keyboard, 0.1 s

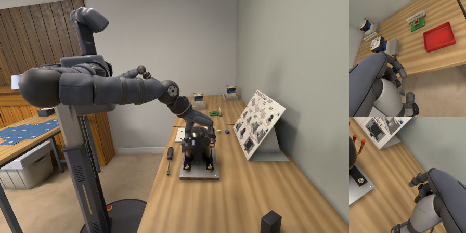R 66 307 606, 0 100 0, 97 0 24, 59, tips 15 -4 124, 15 98 125, 6 43 74, -10 40 66, -21 39 59. L -167 306 1538, 0 100 0, -97 0 -24, 17, tips 17 -24 107, 17 -70 108, 6 -43 74, -10 -40 66, -21 -39 59. Base. Camera 538, -3 32 95, 100 8 0

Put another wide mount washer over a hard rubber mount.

R> z11 thumb 0 -1 0 index 0 1 0
